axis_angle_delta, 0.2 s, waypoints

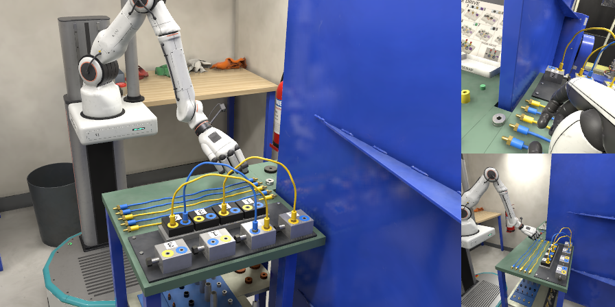R 515 385 46, 16 42 -89, 98 -1 18, 12, tips 25 43 155, 25 91 157, 9 62 105, -14 57 93, -30 55 84. Base. Camera 1834 -303 787, -82 40 -41, 43 90 2

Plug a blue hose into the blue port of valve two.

position: 0.0 0.5 -1.2; rotation: 0.67 0.08 0.74 0.7; gripper: 0.7; thumb: 0.0 0.4 0.0; index: 0.1 -0.5 0.0; middle: 0.0 0.0 0.0; ring: 0.0 0.1 -0.1; little: 0.0 0.0 0.0
base: 0.0 0.0 0.0
